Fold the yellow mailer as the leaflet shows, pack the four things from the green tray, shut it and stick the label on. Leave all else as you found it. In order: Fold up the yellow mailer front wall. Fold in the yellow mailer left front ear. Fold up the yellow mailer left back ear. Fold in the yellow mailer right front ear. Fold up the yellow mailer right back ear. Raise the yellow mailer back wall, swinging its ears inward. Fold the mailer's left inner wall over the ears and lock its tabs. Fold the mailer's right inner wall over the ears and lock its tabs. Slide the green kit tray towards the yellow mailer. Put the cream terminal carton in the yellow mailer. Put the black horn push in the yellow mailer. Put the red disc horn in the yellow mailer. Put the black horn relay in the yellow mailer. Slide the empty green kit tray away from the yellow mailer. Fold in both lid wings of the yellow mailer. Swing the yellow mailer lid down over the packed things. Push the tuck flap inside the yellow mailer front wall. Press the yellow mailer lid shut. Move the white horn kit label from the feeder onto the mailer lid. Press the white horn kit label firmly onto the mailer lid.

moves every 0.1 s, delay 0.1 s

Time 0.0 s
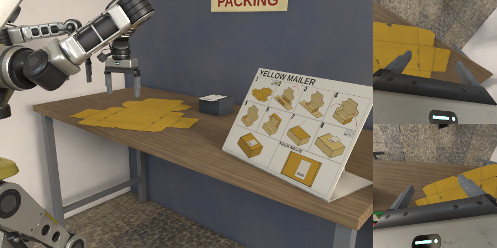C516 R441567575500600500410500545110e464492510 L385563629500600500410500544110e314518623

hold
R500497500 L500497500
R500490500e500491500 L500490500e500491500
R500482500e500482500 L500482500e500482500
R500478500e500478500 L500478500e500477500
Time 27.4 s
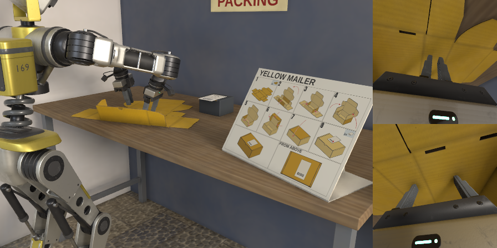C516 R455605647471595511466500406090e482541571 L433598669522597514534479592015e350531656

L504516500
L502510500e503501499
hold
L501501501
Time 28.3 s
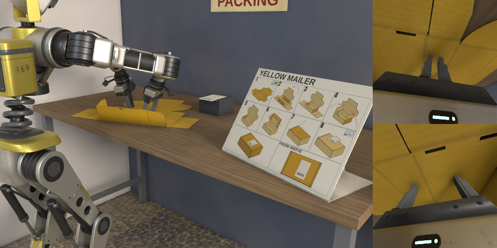C516 R455605647471595511466500406090e482541571 L433600668522597512535480592015e351533656

L464483514496500507500
L458493517496500507500
L457500517495499507500e472495507
L457505517495499508500e474496505
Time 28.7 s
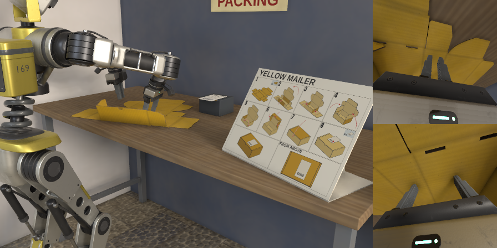C516 R455605647471595511466500406090e482541571 L422591673514599508535488593015e342528660

L459510516496500507500e479499505
L469517512497500506500
L482518508497499505500
L492514504
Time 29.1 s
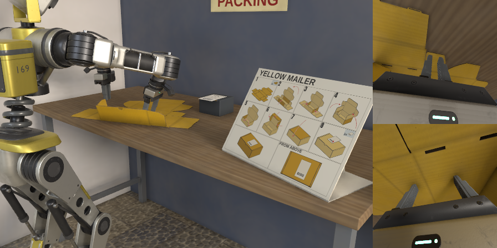C516 R455605647471595511466500406090e482541571 L403595680503600502535497594015e332527662

L497509502
hold
hold
hold
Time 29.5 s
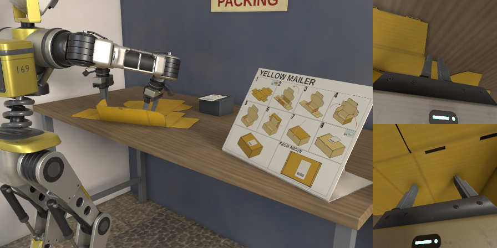C516 R455605647471595511466500406090e482541571 L400599681501600500535500594015e332529662

L499512501
L498523502
L499522501
L501514501
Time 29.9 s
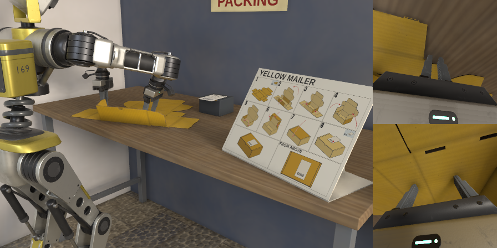C516 R455605647471595511466500406090e482541571 L399603681501600500534500594015e332532661

L504507500
L506504499
L509504498500501500497
L511504497500501500497
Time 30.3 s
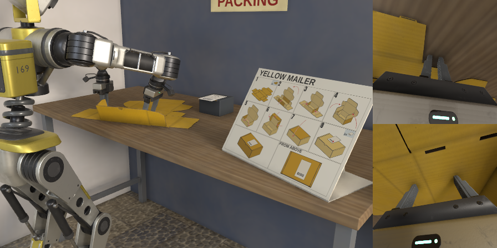C516 R455605647471595511466500406090e482541572 L400606681500600500534500594015e333533661

L511504496
L510503496
L507499497
L505494498
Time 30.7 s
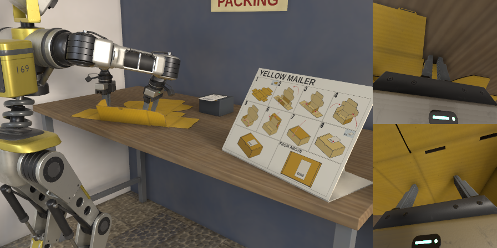C516 R455605647471595511466500406090e482541571 L402606680499600501535500594012e336533660

L506486498
L509481497
L512478496499500498500
L512479497e508486500
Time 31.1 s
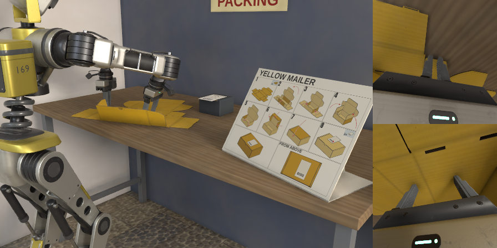C516 R455605647471595511466500406090e482541571 L404601679500600500535500594012e337531661

L516479495501500500500e510486498
L520481494502500499500e512490497
L522485493504500498500e512492497
L525489492506500497500
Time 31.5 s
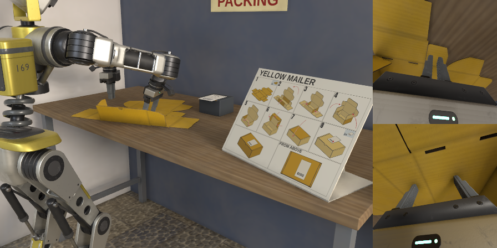C516 R455605647471595511466500406090e482540572 L411592677501600502535498594012e341526660

L527495491506500495500
L528501491505501492500
L526508491505501491500
L525512492505501491500
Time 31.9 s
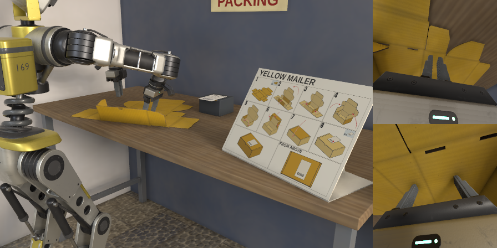C516 R455605647471595511466500406090e482540572 L421589673509599510535488593012e346525659

L522517494503501493500
L518520495501501494500
L513522497499501495500
L510521498499501496500e504511497
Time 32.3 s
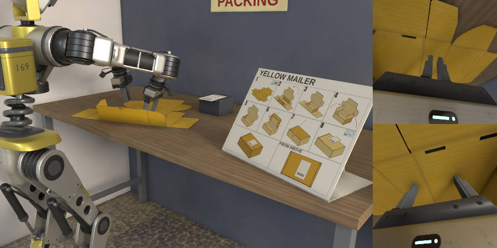C516 R455605647471595511466500406090e482540572 L430595670520597515534479592012e349530657

L507519499e504508497
L504516499499500499500e504507498
L502510500
L501504501500500500500
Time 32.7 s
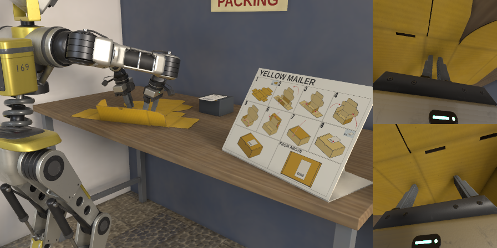C516 R455605647471595511466500406090e482541572 L434603669524596513534479592012e351534656

hold
hold
L495483503498500503500
L486467505496500506500
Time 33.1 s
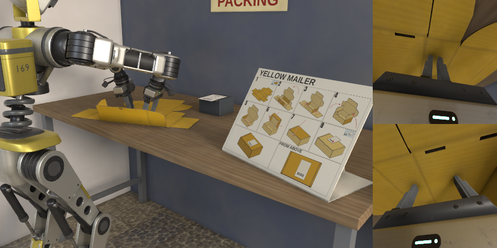C516 R455605647471595511466500406090e482541571 L434604669524596513534479592012e351534656

L474469510496499507500
L464483514496499507500
L458493517496500507500e472491509
L456500517495500507500e473493508
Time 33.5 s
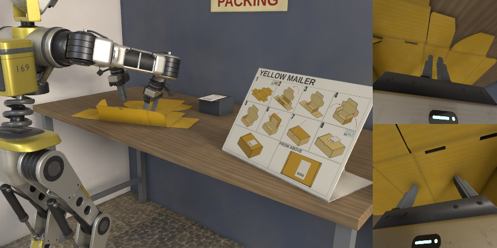C516 R455605647471595511466500406090e482541571 L423592672515599509535487593012e344528659

L457505517495499507500
L460510516496499507500
L470516512497500506500
L481520507497500505500
